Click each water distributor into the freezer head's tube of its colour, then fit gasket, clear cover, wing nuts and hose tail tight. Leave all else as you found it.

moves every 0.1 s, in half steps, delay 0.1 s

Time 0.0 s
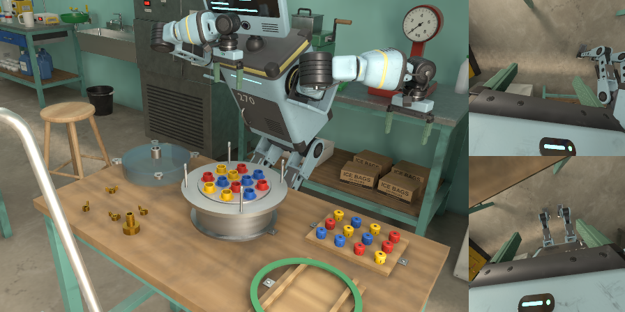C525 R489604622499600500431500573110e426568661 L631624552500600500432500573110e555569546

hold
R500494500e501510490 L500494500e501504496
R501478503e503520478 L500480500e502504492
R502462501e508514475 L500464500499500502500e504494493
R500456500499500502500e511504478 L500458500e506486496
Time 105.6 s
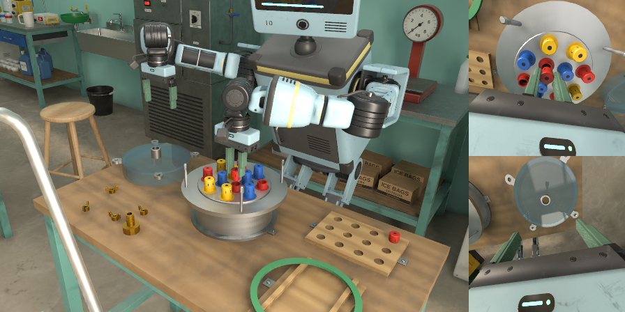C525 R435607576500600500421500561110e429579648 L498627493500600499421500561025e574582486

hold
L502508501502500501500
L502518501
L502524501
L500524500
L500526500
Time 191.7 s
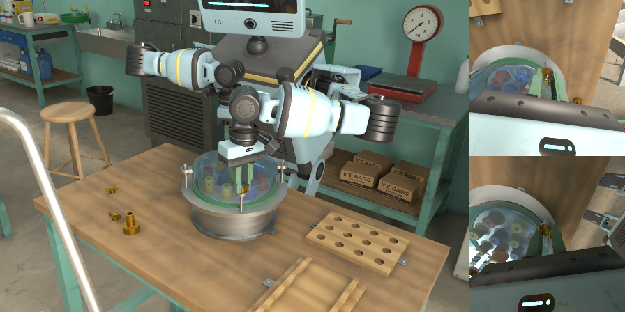C525 R492625535500600499528501596018e424570570 L502625468500600500411500454018e578581475

R502498501501580498500 L496502501499586502500e500500500
R502498501503570499500 L496502501500572500500
R502498501501556498500 L496502501500558500500
R502498501501540498500 L496502501499538502500
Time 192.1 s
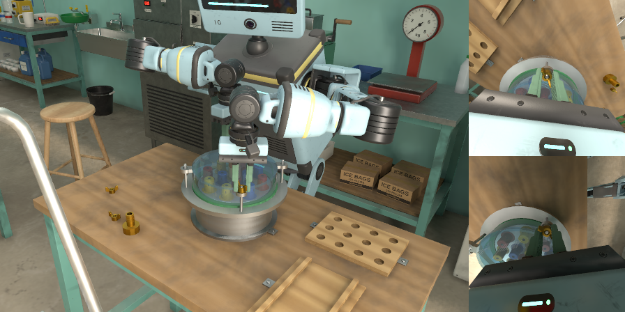C525 R492625535500600500567501575018e425566571 L501625469500600500400500507019e578581475

L496502501499524502500
hold
hold
R502498501501518498527 L496502501500518500527
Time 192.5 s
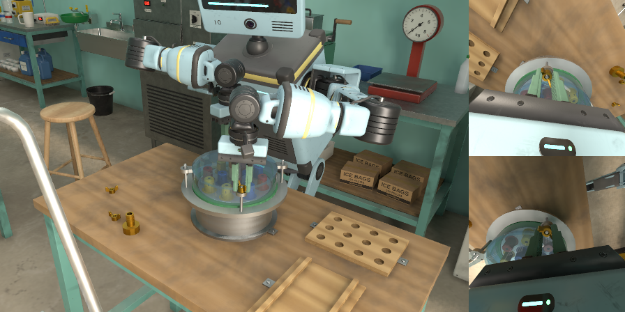C525 R492625535500600499573501568018e425566571 L501625469500600500401500516019e578581475

hold
L498502499
hold
hold
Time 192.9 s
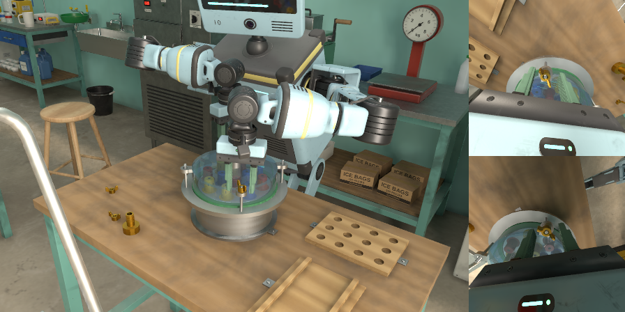C525 R492624535500600500577500563045e425565571 L501625469500600500402500522046e577582475

hold
hold
hold
R500488500 L500486500
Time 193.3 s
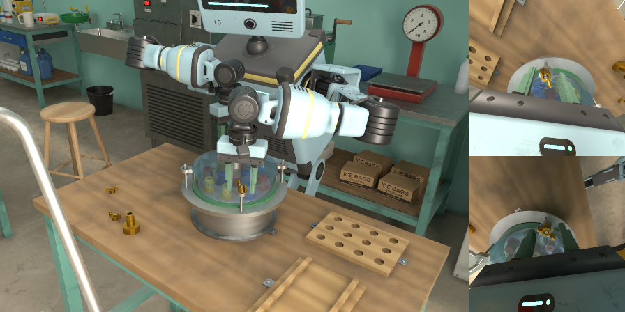C525 R492624535501600500579500562045e425565571 L501625469500600500403500523046e577582475

R500474500 L500470500
R500460500 L500456500
R500456500 L501452503
R500462500 L500458500
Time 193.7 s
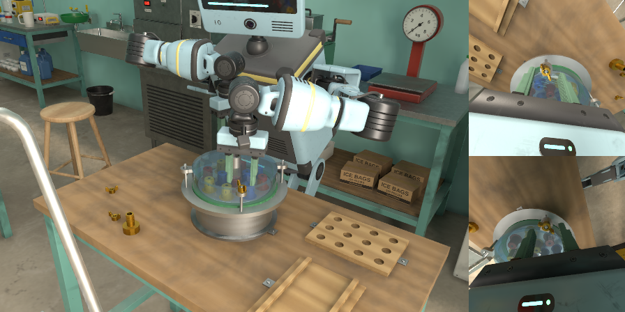C525 R492618535500600500579500562045e425563572 L501618469500600500403500523046e577580475

R502472501 L500470500
R500486500 L500484500
hold
R500500500
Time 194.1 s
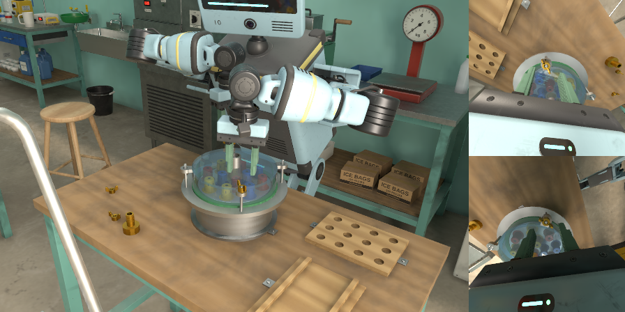C525 R492613535500600500579500562045e426560573 L501613469500600500403500523046e576577476

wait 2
B500504500
B500510500
B500516500
B500522500
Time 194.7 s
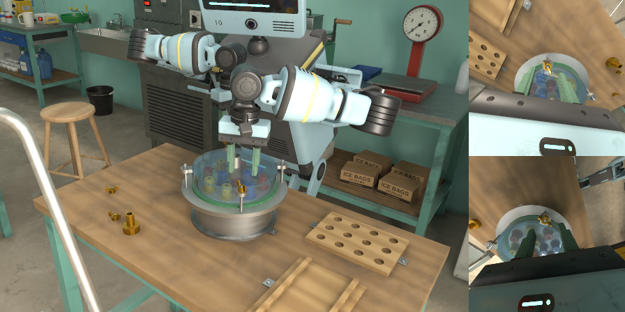C525 R494613534501600499579500562045e427560572 L503613467500600500403500523046e577577475

B501528500
B501532500
B501534499
B501534499
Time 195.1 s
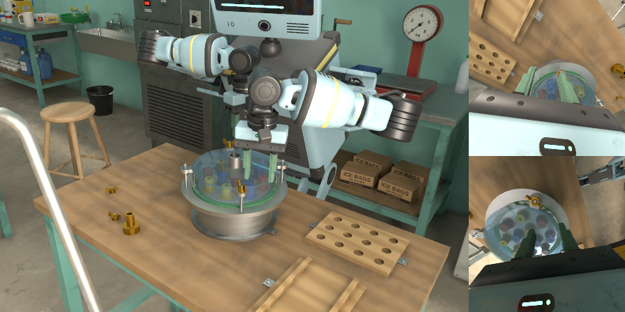C525 R504613526501600500579500562045e436560565 L513613459500600500403500523046e586577468

B500533500
B500532500
B501529500
B501524500
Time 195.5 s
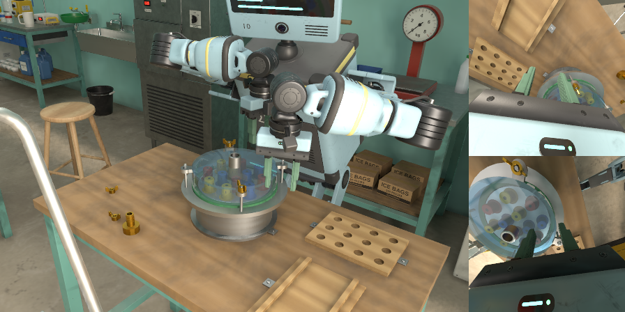C525 R515613517500600500579500562045e447560556 L524613450500600500403500523046e597577458

B500518500
B500512500
B500506500
hold
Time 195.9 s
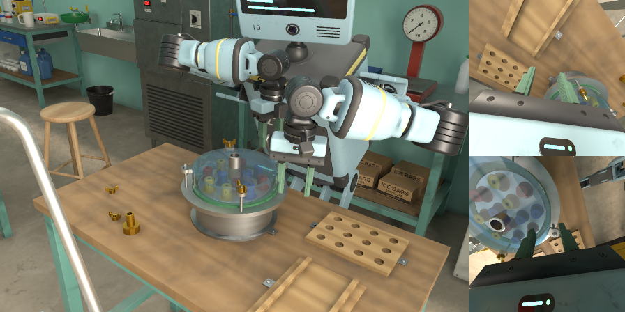C525 R521613513500600500579500562045e454560550 L530613446500600500403500523046e604577453

hold
hold
hold
hold
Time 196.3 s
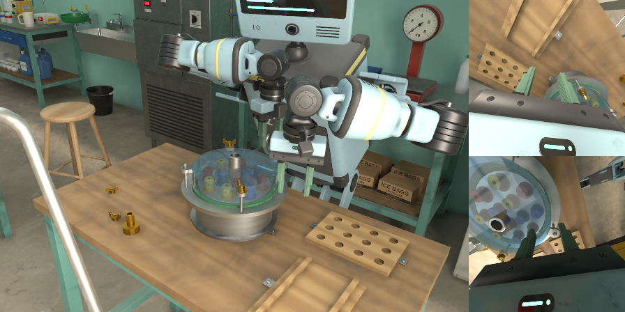C525 R521613513500600500579500562045e454560550 L529613446500600500403500523046e604577453

R478500497500488500500 L503478499
R452500493500476500500 L509456499
R422500487500472500500 L533448494e530466510
R404500484500472500500 L563454487500498500500e559470513
